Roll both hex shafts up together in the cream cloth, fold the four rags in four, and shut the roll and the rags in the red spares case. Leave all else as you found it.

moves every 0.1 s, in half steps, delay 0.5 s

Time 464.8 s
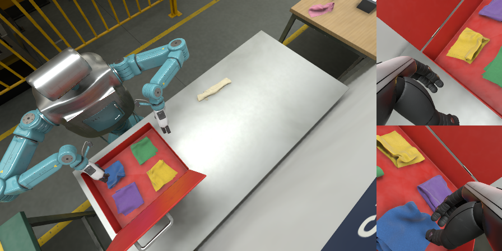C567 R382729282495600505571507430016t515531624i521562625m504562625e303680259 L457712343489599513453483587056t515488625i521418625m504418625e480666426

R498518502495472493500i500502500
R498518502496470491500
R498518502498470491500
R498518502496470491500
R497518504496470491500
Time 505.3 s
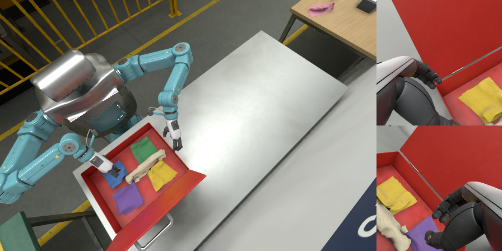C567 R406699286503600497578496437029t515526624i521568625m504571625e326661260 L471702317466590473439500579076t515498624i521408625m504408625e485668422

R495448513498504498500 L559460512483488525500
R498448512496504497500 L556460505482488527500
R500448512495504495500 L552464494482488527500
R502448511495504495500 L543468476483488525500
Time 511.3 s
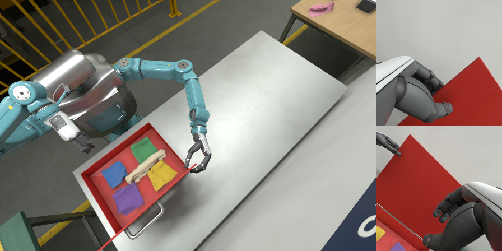C567 R406643298517597481564474428033t515523625i521571626m504571625e329627279 L496663281439497421421490561013t515467624i521439625m504439626e487677402

L474502529490502488500
L471504533489504486500i501499500
L471504533489504486500
L471508533489504486500
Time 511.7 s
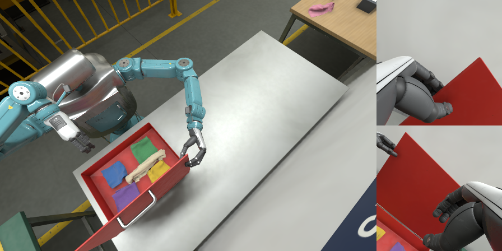C567 R406643298517597481564474428033t515523625i521571626m504571625e329627279 L491663286438497422422500562011t515467624i520441626m504441625e487680408

L471508533487502485500
L471510531489502486500
L474510528488502487500t500498500
L477510524490504488500
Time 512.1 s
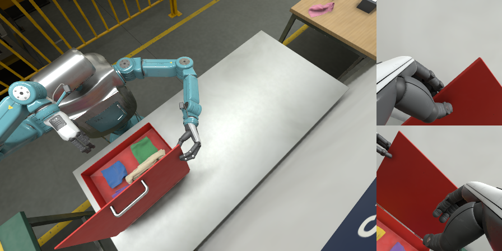C567 R405643298517597481564474428033t515523625i521571626m504571625e329627279 L485663293436497423424512563012t515467624i521441625m504440625e487685414

L482510521492502490500t500497500
L487506514495502493500t500496499
L492504509497502495500
hold
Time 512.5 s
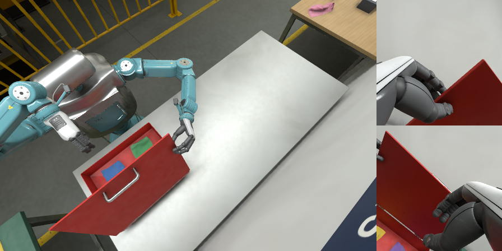C567 R406643298517597481564474428033t515523625i521571626m504571625e329627279 L479665300435498424427526563014t515468624i522440625m504440625e485693420

L500502500498500500500t501496499
R500500500 L500500498t501495499
hold
hold
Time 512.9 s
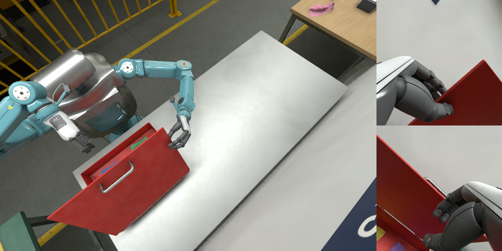C567 R406643298517597481564474428033t515523625i521571626m504571625e329627279 L475667305434499425430535562014t515469625i522440625m504440625e483700423

L497502504498500498500t501495499
L492506509497500495500
L487510516495502493500t501495499
L482512521492502490500
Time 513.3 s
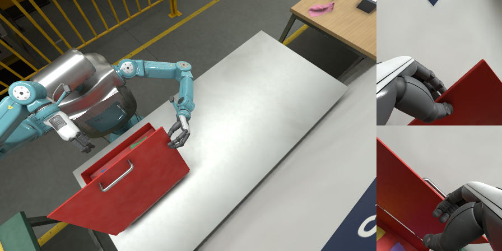C567 R405643298517597480564474428033t515523625i521571626m504571625e329627279 L474667305433499426430536562013t515468625i522440625m504440625e483702423

L479514522490502488500t500496499
L479516524490500488500e479542512
L477518526490500488500e475544511
L479520526491502486500e472548509
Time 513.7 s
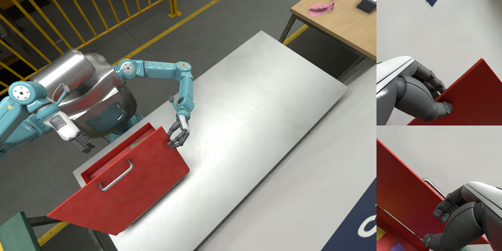C567 R405643298517597480564474428033t515523625i521571626m504571625e329627279 L473668306433499426431538561012t515467625i522440625m504440625e482703424

L481520523490502488500e470548506
L482520521490502488500
L484518517490500490500
L487516516492500490500t500495498
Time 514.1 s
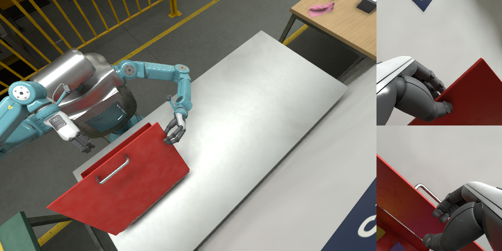C567 R405643298517597481564474428033t515523625i521571626m504571625e329627279 L469671311433500426435547559012t515466625i522440625m504440625e478712426

L489514514493500493500
L492512511495500493500
L495508505
L500504502498502498500
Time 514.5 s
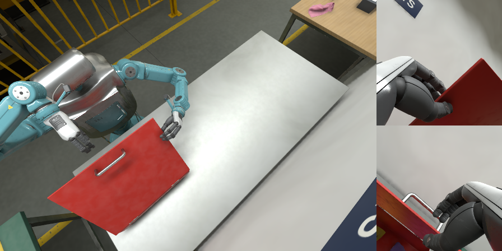C567 R405643298517597481564474428033t515523625i521571626m504571625e329627279 L464675316432502427441557556012t515467625i522440625m504440625e472721428

Lt500493498
hold
L502498498t499492498
hold
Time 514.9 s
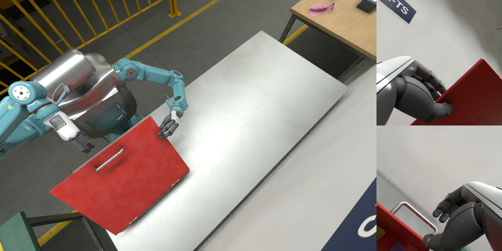C567 R405643298517597481564474428033t515523625i521571626m504571625e329627279 L461679319432502426444564553014t515468624i522440625m504440625e467728429

hold
R508504491502500502500t500501500i500499500m500499500 Lt499492498
R518510483
R527514477504500503500 Lt500491498
R530516473504500503500
R532518470505500503500
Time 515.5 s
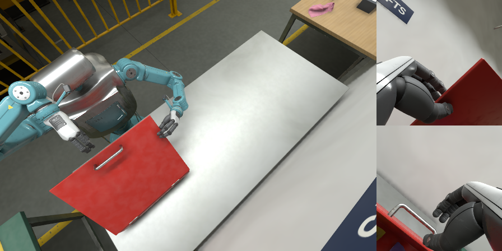C567 R405643298517597480564474428033t515523625i521571626m504571625e329627279 L461679320432503427446565553013t515468624i522440625m504440625e466729428

R532520470505500503500
R528524473505500505500
R522530480
R515536485504500503500e504512491
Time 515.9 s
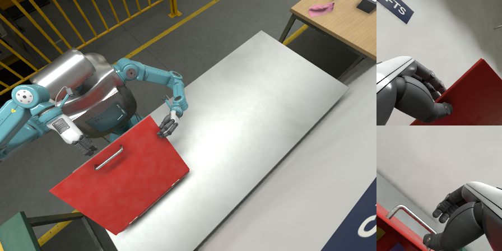C567 R409645295515597482564477427032t515523625i521570626m504570625e332629278 L461679320432503427446565554012t515467624i522440625m504440625e466729428

R510540490504500503500
R505532493504500503500
R505524495
R503520496
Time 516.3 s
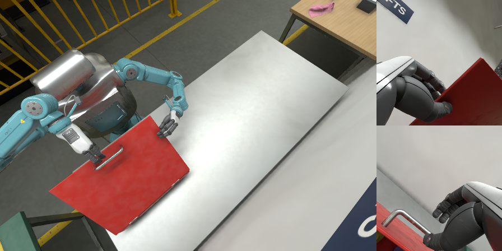C567 R415649290513598486565481426032t515523625i521570626m504570625e335632276 L461679320432503427446565554012t515466624i522440625m504440625e466729428

R503522496
R503520496
R503518496
R502512498
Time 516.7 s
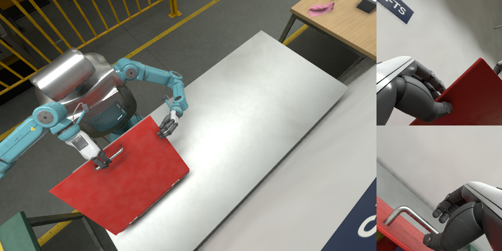C567 R417656287510599488565484426032t515523625i521570626m504570625e336635274 L461679320432503427446565554012t515466624i522440625m504440625e466729428

R500508498
hold
hold
R502500500 Lt499493498
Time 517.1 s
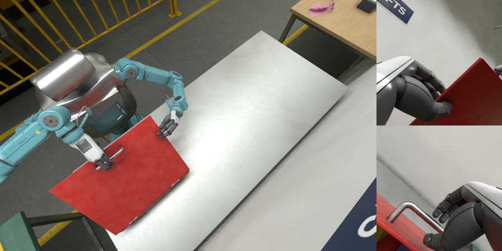C567 R418661287510599488565484426032t515523625i521570626m504570625e336637273 L461679320432503427446565554012t515466624i522440625m504440625e466729428

Lt499493499
hold
hold
Rt500503500i500496500m500497500
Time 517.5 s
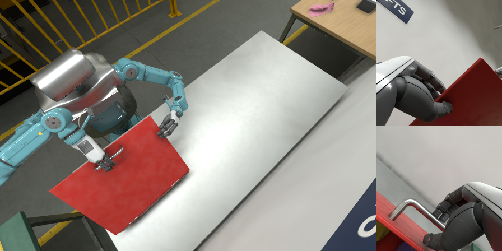C567 R418663286510599488565484426032t515523625i521570626m504570625e336638272 L461679320432503427446565554012t515466624i522440625m504440625e466729428

Rt500506500i500494500m500495500 Lt500493498
Ri500494500m500495500
Rt500505500i500494500m500495500 Lt500494497
Rt500505500i500494500m500495500
Rt500504500i500494500m500495500
Rt500505500i500494500m500495500
Rt500505500i500494500m500495500
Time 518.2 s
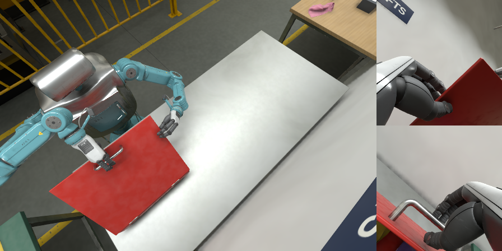C567 R418663286510599488565484426024t515527625i521566626m504567625e337638272 L461679320432503427446565553012t515466625i522440625m504440625e466729428

Rt500505500i500493500m500495500
Rt500505500i500498499m500495500
R500500500m500495500
Rt500503499i500495498m500499499 Lt499492498
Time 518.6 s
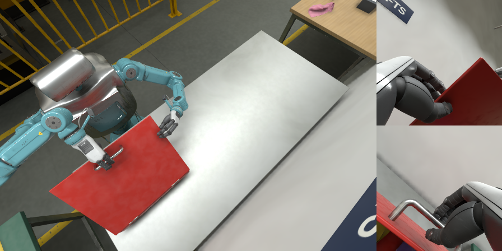C567 R418663286510599488565484426012t515533625i521558626m504561625e337638272 L461679320432503427446565554012t515467624i522440625m504440625e466729428

Rt501511496i499488497m500497498
Rt502520492i498482494m500495497 Lt499491498
Rt503526489i498478491m500492496
Ri498478490
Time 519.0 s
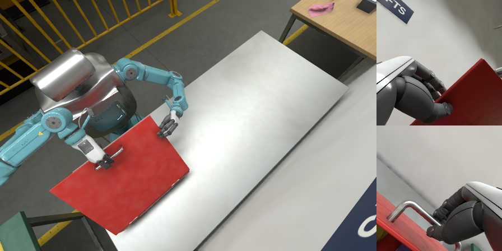C567 R418663286510599488565484426003t515537625i521555626m504555626e337638272 L461679320432503427446565554013t515468624i522440625m504440625e466729428

Rt503524489
Ri499478490
hold
hold
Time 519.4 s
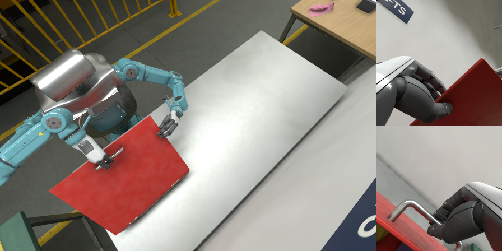C567 R418663286510599488565484426000t515539624i520554626m504553625e337638272 L461679320432503427446565554013t515467624i522440625m504440625e466729428

Lt499498499i500494500m500494500
Lt499505499i500488500m500488500
Lt499513499i500485500m500485500
Lt500514499
Lt500511500
Lt501505501
hold
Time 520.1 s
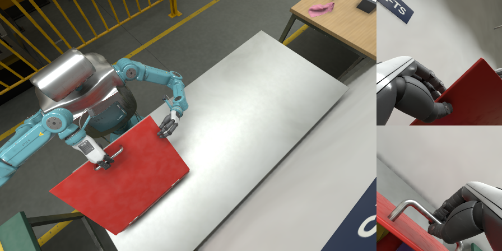C567 R418663286510599488565484426000t516540624i521553626m504552624e337638272 L461679320432503427445565553016t515468624i522437625m504437625e466729428

hold
L500500502
hold
hold
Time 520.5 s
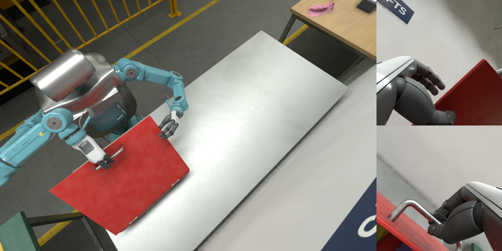C567 R418663286510599488565484426000t516540624i521553626m504552624e336638272 L461679320432503427445565553044t515483624i522424625m504424625e466729428

hold
L502500502
L505500505
L509500508
L512500511
L515500515
L521500518
Rt501524489 L526500523
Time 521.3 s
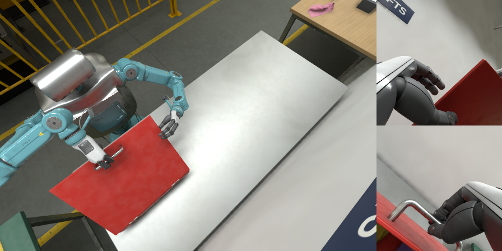C567 R418663286510599488565484426000t516540624i521553626m504552624e336638272 L461679320432503427445564553044t515483624i522424625m504424625e466729428

L531500529
L531498531
L525492527e501492516
L523486527
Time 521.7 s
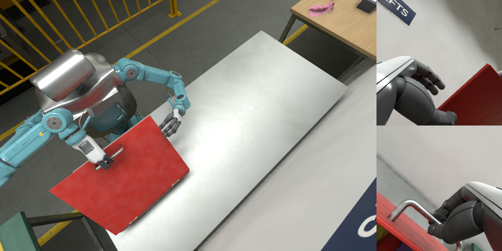C567 R418663286510599488565484426000t516540624i521553626m504552624e336638272 L464679322432503427445564553044t515483624i522424625m504424625e465729429

L526482534
L529480538
L531480539
L528482534
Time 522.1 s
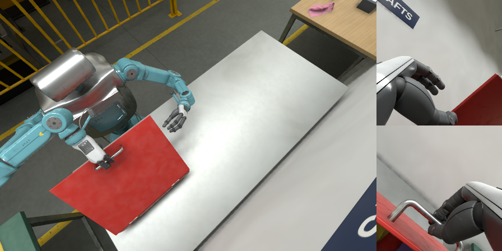C567 R418663286510599488565484426000t515540624i521553626m504552624e336638272 L471679328432502427445564553044t515483624i522424625m504424625e464730432

L519488526
L511492514
hold
hold
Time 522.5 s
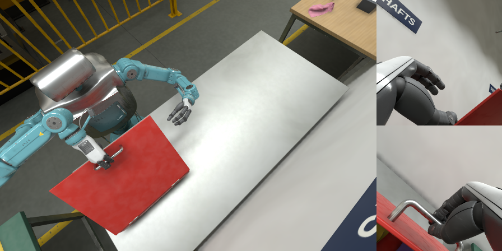C567 R418663286510599488565484426000t515540624i521553626m504552624e336638272 L476675335432503427445564553044t515483624i522424625m504424625e465727435

L500500502
hold
R498496502 L500500500
R495500507502498502500
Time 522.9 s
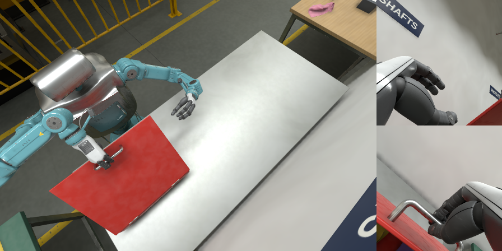C567 R418663286510599488565484426000t515540624i521553626m504552624e336638272 L480673340432502427445564553044t515483624i522424625m504424625e465726437

R489506512505498505500
R482514519507500505500
R479520524509500508500
R476528528510500510500
R473532531512500511500m501496498
